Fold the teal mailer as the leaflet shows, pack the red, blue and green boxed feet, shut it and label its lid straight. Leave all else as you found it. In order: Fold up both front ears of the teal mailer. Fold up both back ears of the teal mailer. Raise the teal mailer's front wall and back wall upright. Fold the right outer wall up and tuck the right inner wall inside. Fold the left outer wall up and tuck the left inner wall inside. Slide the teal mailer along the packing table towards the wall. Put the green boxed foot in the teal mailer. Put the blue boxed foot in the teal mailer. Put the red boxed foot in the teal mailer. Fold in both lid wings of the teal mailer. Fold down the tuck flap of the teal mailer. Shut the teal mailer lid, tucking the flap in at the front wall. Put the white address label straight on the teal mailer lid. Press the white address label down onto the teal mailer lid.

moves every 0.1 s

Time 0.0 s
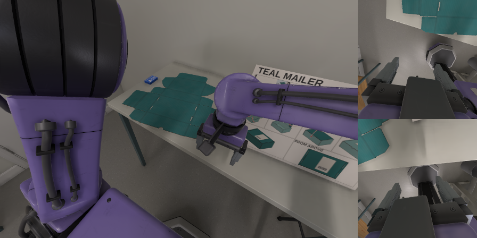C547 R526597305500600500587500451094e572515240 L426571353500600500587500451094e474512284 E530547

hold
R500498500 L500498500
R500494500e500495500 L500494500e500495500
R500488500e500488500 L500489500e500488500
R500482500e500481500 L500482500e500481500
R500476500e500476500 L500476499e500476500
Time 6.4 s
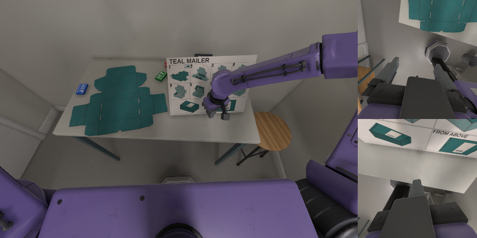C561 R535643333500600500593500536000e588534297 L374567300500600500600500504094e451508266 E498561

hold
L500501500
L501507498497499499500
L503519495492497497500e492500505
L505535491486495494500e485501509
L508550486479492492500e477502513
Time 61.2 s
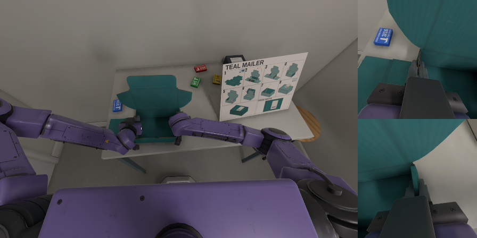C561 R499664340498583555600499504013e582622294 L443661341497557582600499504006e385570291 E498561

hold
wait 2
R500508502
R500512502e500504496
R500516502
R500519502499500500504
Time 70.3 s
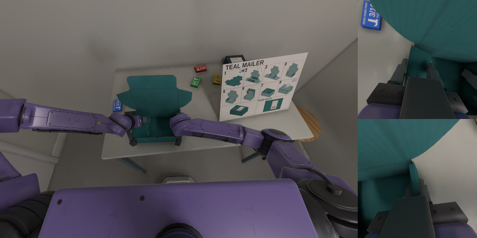C561 R499667340498585553600500504014e582622293 L447659337506583555599490504053e381560285 E498561

L486524502499500518500
L484521501499500515478
L487515501499500514500
L492508500499500512469
hold
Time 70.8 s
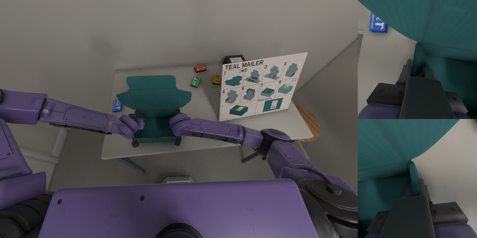C561 R499668340497585553600500505014e582622293 L444664337492583555600508504031e389561293 E498561

L493506500499499506500
hold
hold
L493506500499499504500
L494506500499499502500
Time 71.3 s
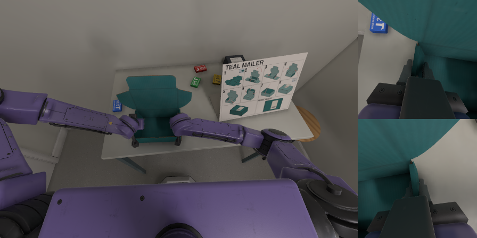C561 R499667340497585553600500505014e582622293 L444664337492583555600507503029e389561293 E498561

L494505500499499500500
L495504500499499497500
L495504500499499496500
L496503500499499496500
L497503501499499497500
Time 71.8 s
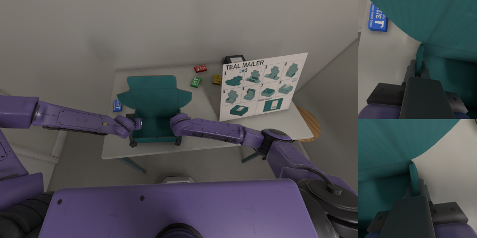C561 R499667340498585553600500504014e583622293 L443664337498584555600500504014e386561290 E498561

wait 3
L499503501
hold
hold
L499508501499500500504
L500512501
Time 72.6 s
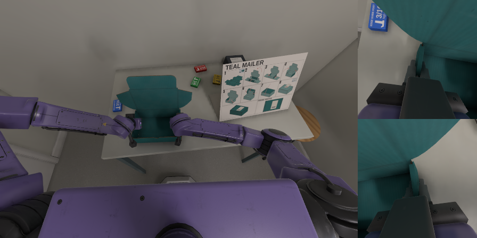C561 R499667340498585553600500505014e583622293 L443664337498584555600500504013e385561290 E498561

L500516501
L500519501499500500504
L499519501
L499517501
hold
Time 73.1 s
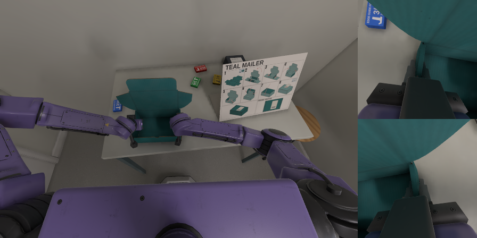C561 R499668340498585553600500504014e582622293 L443668338497584554600501504014e387563292 E498561

hold
hold
hold
hold
R500502501 L499506503
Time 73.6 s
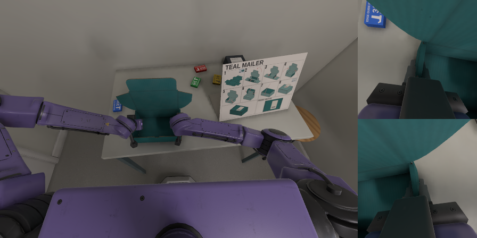C561 R499668340498585553600500504014e582622294 L443668337497585553600501504014e387563292 E498561

R500501501502500500500 L500502503
L500500504
hold
hold
R500501501
L500501502502499500500
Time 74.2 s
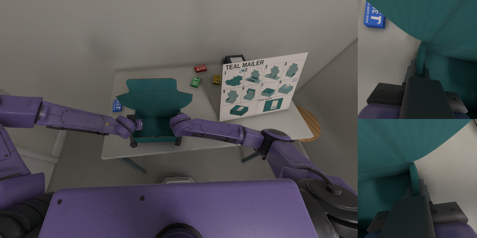C561 R500667340498584554600500504014e583622293 L443668337498585553600500504013e387563291 E498561

hold
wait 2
Re502493506
R499501501e504479518
Re504464528
Re501453534
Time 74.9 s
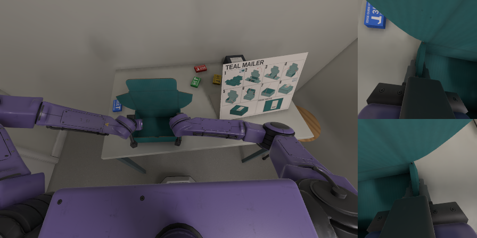C561 R499667340498584554600500504014e583617297 L443667337497585553600500504013e387563291 E498561

Re498447534
Re493444533
Re489443530
Re483441527
Re479441523
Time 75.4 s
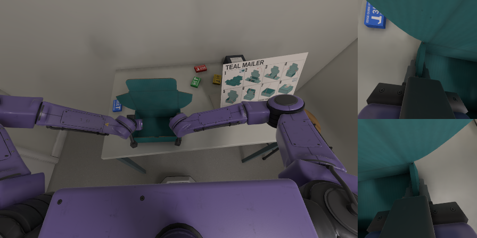C561 R499667340498584554600500504014e580595310 L443667337497585553600500504013e387563291 E498561

Re474440519
R500502500e467438516
Re462437511
Re456440506 L500501502
R500501500501500500500e452442500
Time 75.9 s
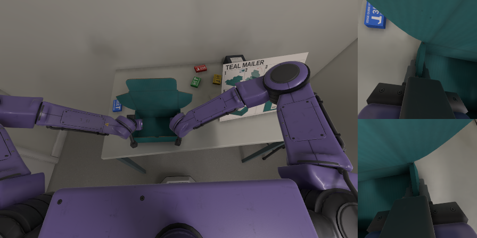C561 R499667340497584554600500505014e568571316 L443668337497585553600500504014e387563291 E498561

Re447444494
Re446450489
hold
R501501500
hold
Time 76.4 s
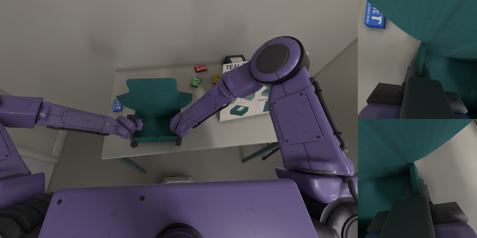C561 R500667340497584554600500505014e552554313 L444667337497585553600500504013e387563291 E498561

hold
hold
hold
B507500501
B519500504
B533500508
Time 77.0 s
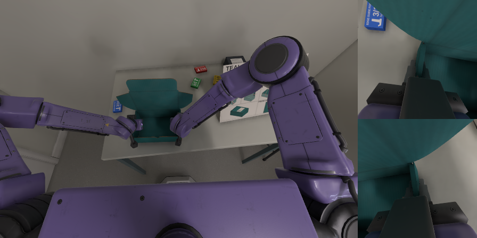C561 R500667341498584555600500505014e551554315 L443667338498584554600500504014e386563293 E498561

B545501512
B555501514
B560501514
B561501514
B558501514
